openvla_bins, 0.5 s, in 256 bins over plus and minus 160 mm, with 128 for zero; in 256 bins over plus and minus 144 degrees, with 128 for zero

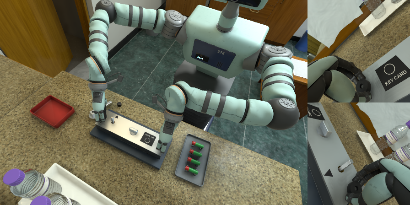R -206 53 660, -9 60 79, -5 79 -61, 21, tips 14 24 104, 19 57 105, 5 57 105. L 31 153 606, -8 61 79, 24 -75 61, 21, tips 13 -23 104, 20 -56 104, 5 -56 105. Base. Camera 646, 8 -61 -79

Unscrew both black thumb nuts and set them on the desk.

127 128 127 129 124 123 82 128 115 131 129 135 130 128 136 131 128 128 128 129 124 122 81 127 139 131 129 122 129 128 120 130 128 128 128
